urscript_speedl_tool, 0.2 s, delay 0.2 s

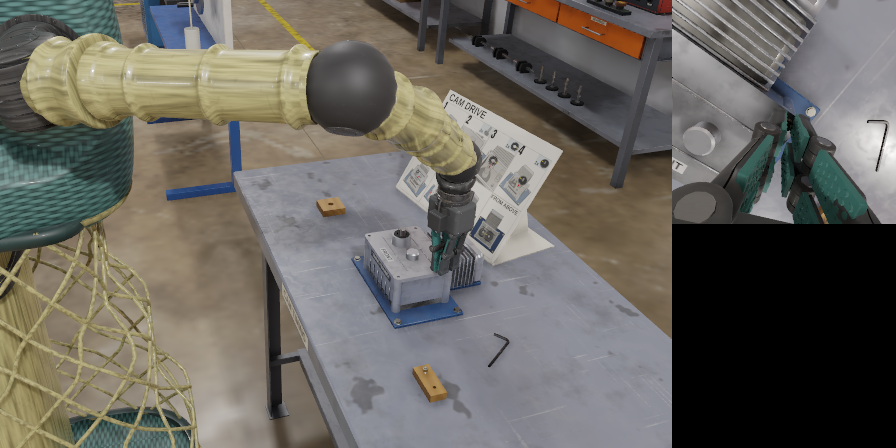R 242 781 1151, 0 100 0, 62 0 -78, 8. Base. Camera 1757, 1 52 86, 100 -3 0

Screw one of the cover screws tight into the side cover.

speedl(in_tool([0.009, -0.024, -0.006, 0.02, 0.02, 1.98]), a=5)
rq_move(255)
set_base([0.000, 0.000, 0.00])
